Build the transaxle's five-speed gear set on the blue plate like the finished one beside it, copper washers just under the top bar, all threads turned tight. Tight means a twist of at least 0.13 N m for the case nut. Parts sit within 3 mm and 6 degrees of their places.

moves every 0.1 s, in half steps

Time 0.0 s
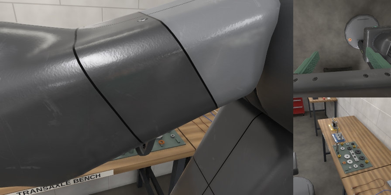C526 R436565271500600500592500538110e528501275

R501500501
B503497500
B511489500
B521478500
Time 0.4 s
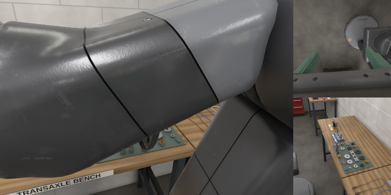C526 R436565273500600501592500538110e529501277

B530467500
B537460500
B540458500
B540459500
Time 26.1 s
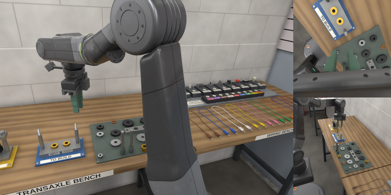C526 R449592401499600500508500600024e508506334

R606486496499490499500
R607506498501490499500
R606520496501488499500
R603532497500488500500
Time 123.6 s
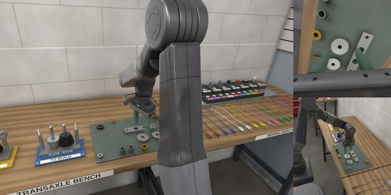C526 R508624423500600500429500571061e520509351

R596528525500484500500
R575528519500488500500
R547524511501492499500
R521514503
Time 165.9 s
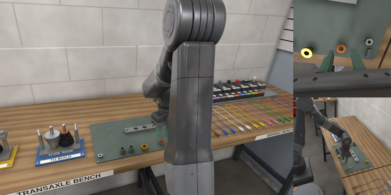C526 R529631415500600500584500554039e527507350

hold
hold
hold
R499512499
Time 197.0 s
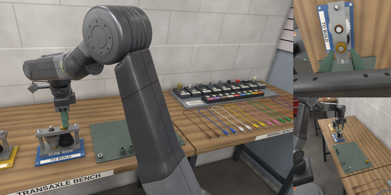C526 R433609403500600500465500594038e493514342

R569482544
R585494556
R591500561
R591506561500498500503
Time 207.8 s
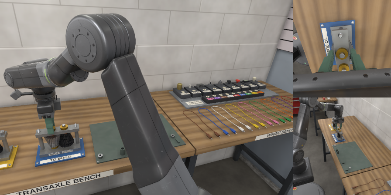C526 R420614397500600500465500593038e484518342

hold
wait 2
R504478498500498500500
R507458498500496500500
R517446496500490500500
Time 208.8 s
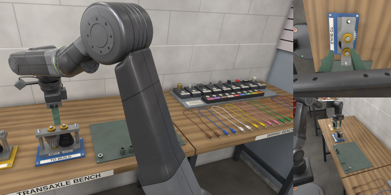C526 R429603396500600500452500588038e494512338

R589526486500472500500
R591540486500470500500
R589550486500470500500
R583556486500470500500
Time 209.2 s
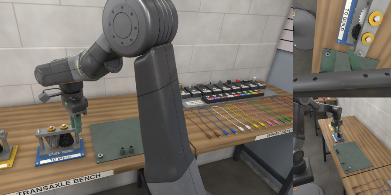C526 R448611393500600500434500575029e504507335

R580560486500472500500
R576564488500472500500
R567566488500474500500
R548556492501480499500
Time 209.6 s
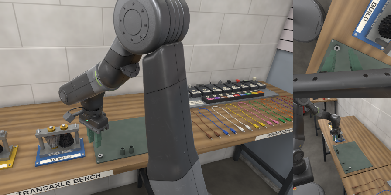C526 R464625391499600500420500560029e507507335

R529542494501486499500
R513522498
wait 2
R501498499
hold
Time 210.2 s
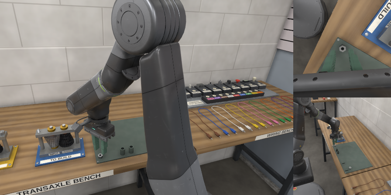C526 R467631390500600500416500554029e506507337

hold
hold
R500500500
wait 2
R501498499
R501508499
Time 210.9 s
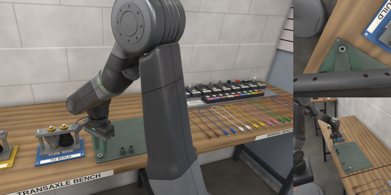C526 R467631390500600500416500554029e506507337

R500524497500498500500
R499530499
R500524500
R503516500
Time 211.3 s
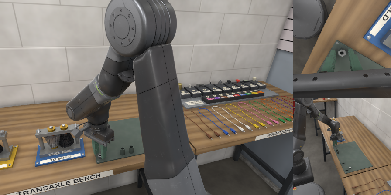C526 R467637390500600500416500554029e503509340

R501514499
R501510499
hold
hold
R501498499500500500471
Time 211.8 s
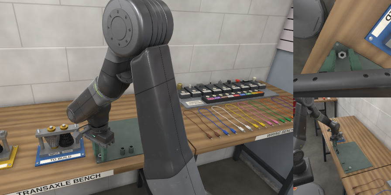C526 R467639390500600500416500554029e501510341

hold
hold
hold
hold
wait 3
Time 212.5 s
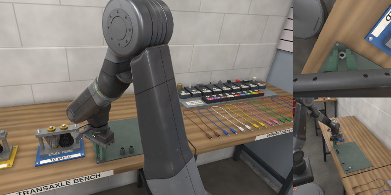C526 R467639390500600500416500554016e501510341

R499476501500496500500
R494450503500490500500
R479426511500478500500
R461414522500464500500
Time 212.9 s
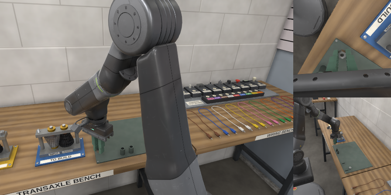C526 R465629391500600500411500546016e505508337

R446410529500456500500
R439412534500452500500
R434416537500450500500
R432424539499452501500
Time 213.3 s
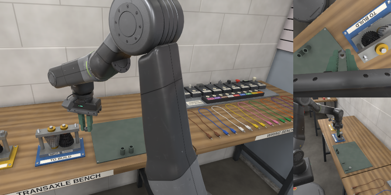C526 R452610399500600500401500513016e504508337

R438442535499458501500
R450464528500468500500
R471492517501480501500
R489510506501490501500
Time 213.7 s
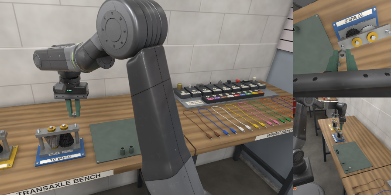C526 R441602405500600500401500488016e499511340

R499512501
hold
hold
hold
hold
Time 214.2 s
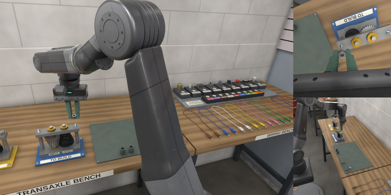C526 R440604405500600500401500487016e498511341

R503520497
R503538497
R503538500
R503522500
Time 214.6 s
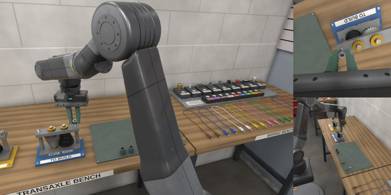C526 R440611405500600500401500487016e496512342

R503510500
R503502497
hold
hold
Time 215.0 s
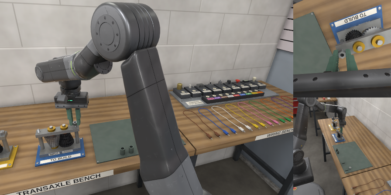C526 R440612405500600500401500487016e496512343

R501502499
R501508499500508500500
R503506500500548500500
R501502499499592501500
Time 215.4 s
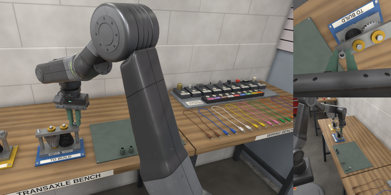C526 R440613405500600500401500511016e495513343

R501500499500612500500
R500500500500616500500
R500500500500618500500
R501500499500618500500
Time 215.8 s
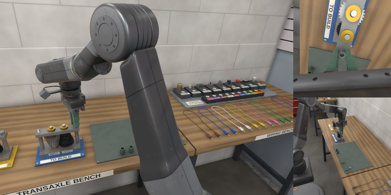C526 R440613405500600500444500583016e495513343

R501500499501618501500
R501500499501618501500
R501500499500618500500
R501500499500616500500
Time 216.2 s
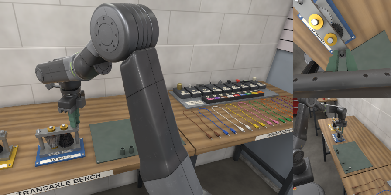C526 R440613405500600500528500596016e495513343

R503500500500616500500
R503500500500618500500
R503500500500618500500
R501500499500618500500
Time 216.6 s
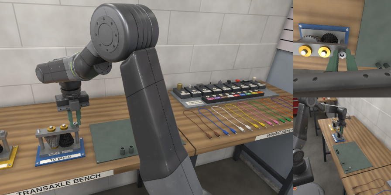C526 R440613405500600500591500541016e495513343

R501500499501618501500
R501500499501616501500
R501500499500616500500
R501500499500618500500
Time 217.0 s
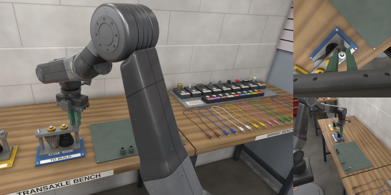C526 R440613405500600500590500456016e495513343

R501500499500618500500
R501500499500618500500
R501498499500618500500
R501498499500618500500
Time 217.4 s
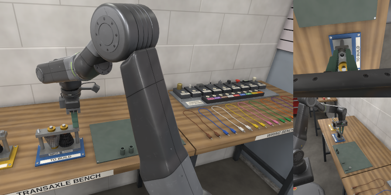C526 R441613405500600500524500403016e495513343

R501498499500618500500
R501498499500608500500
R501498499500568500500
R501498499500526500500
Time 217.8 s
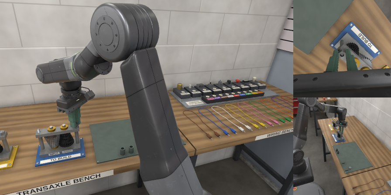C526 R441613405500600500462500407016e495513343

hold
hold
R501498499500500500510
hold
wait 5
